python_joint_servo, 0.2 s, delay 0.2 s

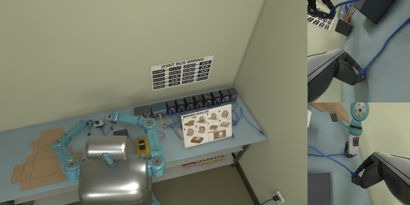R joints 87 -2 -92 68 58 -53 21, 553 116 142, 17 -13 -98, 58 81 0, 3, tips 16 34 124, 16 60 125, 6 45 63. L joints 69 43 -86 68 98 -31 -60, 602 263 16, 30 13 -94, -41 91 0, 2, tips 15 -34 124, 16 -59 125, 7 -43 71. Torso joints 353. Base. Camera -356 -259 1492, 63 2 -78, -4 -100 -5
right.servo_j([1.511, -0.028, -1.612, 1.188, 1.019, -0.928, 0.364])
right.gripper.move(0.003)
right.move_thumb(0.016, 0.034, 0.124)
right.move_index(0.016, 0.060, 0.125)
right.move_middle(0.006, 0.045, 0.063)
left.servo_j([1.199, 0.755, -1.496, 1.179, 1.706, -0.547, -1.052])
left.gripper.move(0.002)
left.move_thumb(0.015, -0.034, 0.124)
left.move_index(0.016, -0.059, 0.125)
left.move_middle(0.007, -0.043, 0.071)
torso.move(0.353)
base.move(0.000, 0.000, 0.000)

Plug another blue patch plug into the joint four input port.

right.servo_j([1.539, -0.023, -1.593, 1.205, 1.041, -0.957, 0.358])
right.gripper.move(0.000)
right.move_thumb(0.018, 0.049, 0.119)
right.move_index(0.019, 0.044, 0.119)
right.move_middle(0.006, 0.044, 0.064)
left.servo_j([1.258, 0.784, -1.541, 1.231, 1.704, -0.554, -1.000])
left.gripper.move(0.000)
left.move_thumb(0.017, -0.053, 0.118)
left.move_index(0.018, -0.042, 0.119)
left.move_middle(0.007, -0.043, 0.067)
torso.move(0.352)
